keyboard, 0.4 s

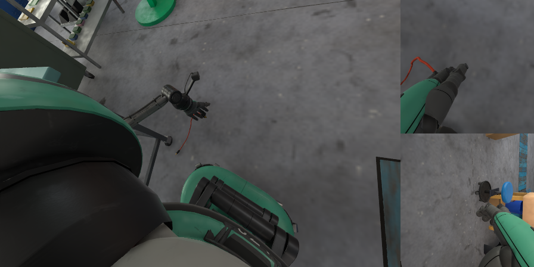R 469 -19 -48, 60 80 -11, -23 30 93, 96, tips 15 -36 106, 21 130 107, 4 130 108, -13 131 104, -30 124 85. L -110 569 234, 62 61 -50, 29 -77 -57, 29, tips 55 -104 74, 27 -144 97, 5 -153 101, -18 -144 99, -40 -124 85. Base. Head 35 50. Camera 980, -26 92 27, 96 28 0

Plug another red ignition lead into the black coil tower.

L> d7 r21 w11 x2 middle 0 1 1 ring 0 -2 -6
